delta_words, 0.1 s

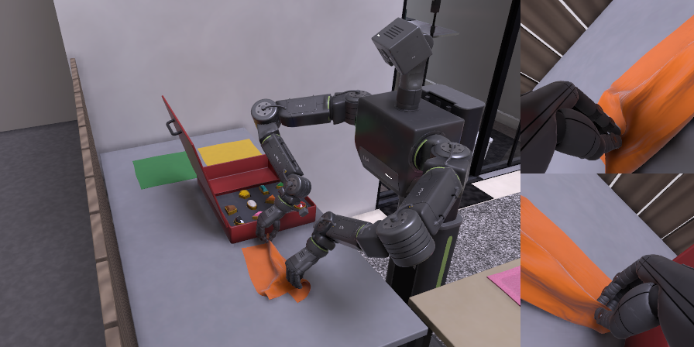R 11 909 1131, -1 100 0, -95 -1 -30, 0, tips 13 35 102, 17 47 104, 4 48 104, -11 45 102, -23 46 92. L 86 911 944, -1 100 0, 95 1 30, 0, tips 14 -35 104, 17 -43 106, 4 -40 106, -11 -39 102, -23 -40 92. Base. Camera 951, -1 51 86, 100 2 0

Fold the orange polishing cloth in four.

R right 19 down 16 away 8 tipaway 0t500503499i500498499m500500500r500500500l500500500 L right 19 down 16 away 8 tipaway 0t502478490i499513494m500507496r500500500l500500500 B500500500
